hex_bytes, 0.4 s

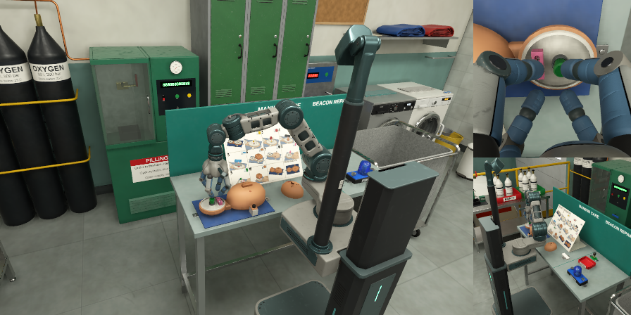R -59 727 1047, -1 100 0, -92 -1 40, 33, tips 0 -26 157, 27 0 157, 0 27 157, -26 0 157. Base. Camera 836, 2 47 88, 100 -5 0

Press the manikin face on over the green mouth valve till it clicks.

44A4D8658804800783CA6800800800800800800800800800800800800800800800
